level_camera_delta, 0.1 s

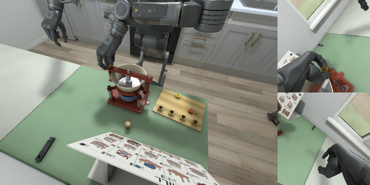R -387 332 612, 0 100 0, -33 0 -94, 16, tips 15 25 124, 15 69 125, 7 44 74, -10 40 66, -21 39 60. L -130 361 471, 1 100 0, 70 -1 71, 18, tips 17 -30 124, 24 -64 125, 6 -63 125, -10 -40 63, -21 -39 57. Base. Camera 562, 2 76 65, 100 -3 0

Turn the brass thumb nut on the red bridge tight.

R500500500500500500501t500500500i500500500m500500500r500500500l500500500 L500499499500551501484t499483495i499510497m500508497r500500498l501499497 B500500500
